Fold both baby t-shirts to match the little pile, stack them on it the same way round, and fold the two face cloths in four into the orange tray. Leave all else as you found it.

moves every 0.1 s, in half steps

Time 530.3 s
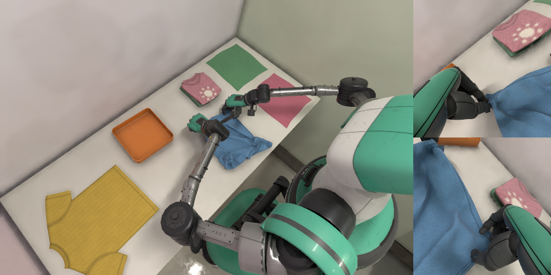C562 R547744408497600492408500538018t515524624i515570625m506544574r490540566l478539560e653672396 L511726379505599510565504424000t514460626i517448626m507455563r490457556l478458551e496672274

R500506500
R500508500
R501510499
hold
R501508499t501500500
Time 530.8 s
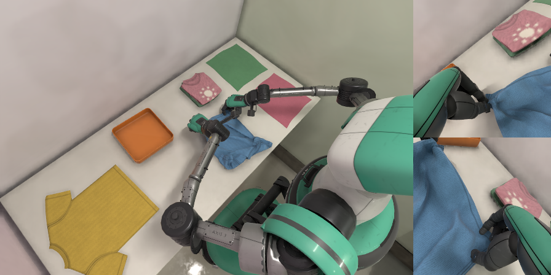C562 R547744408497600492408500538018t515524624i515570625m506544574r490540566l478539560e653672396 L511726378505599510565504424000t514460626i517448626m507455563r490457556l478458551e496672274

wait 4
Rt500504500i500495500
hold
Ri500495500
Rt500504500i500494500
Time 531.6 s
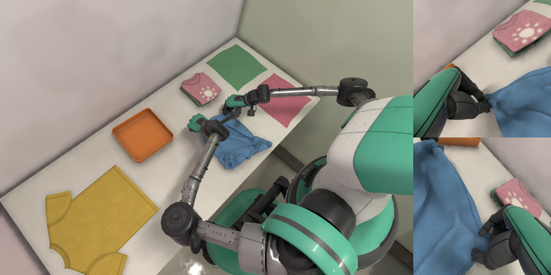C562 R547744408497600492408500538013t515527624i515566626m506544574r490540566l478539560e653672396 L511726378505599510565505424000t514460626i517448626m507455563r490457556l478458551e496672274

R501506499
Rt500504500i501494500
R501508499t500504500i501494500
Rt500504500i501494500
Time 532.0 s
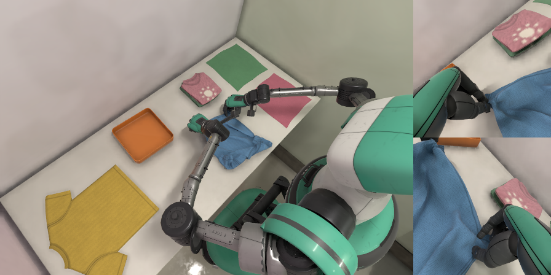C562 R547744408496600492408500538006t515531624i516559626m506544574r490540566l478539560e653672396 L511726379505599510565504424000t514460626i517448626m507455563r490457556l478458551e496672274

Rt500504500i501494500
Rt500504500i501494500
Rt500504500i501494499
Rt500505500i501493499
